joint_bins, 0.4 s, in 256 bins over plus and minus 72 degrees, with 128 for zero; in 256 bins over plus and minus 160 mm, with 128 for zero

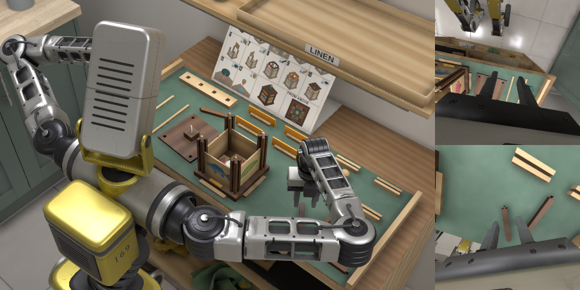R joints 94 63 -100 110 -91 83 14, 413 -281 57, 0 0 -100, 55 -84 0, 36. L joints 117 66 -88 135 117 -100 67, 278 222 211, 0 0 -100, 10 100 0, 42. Torso joints 361. Base. Camera -451 -618 1235, 55 40 -73, 59 -81 0

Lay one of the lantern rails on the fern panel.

127 129 128 130 127 127 133 84 128 128 128 128 128 128 128 97 128 128 128 128
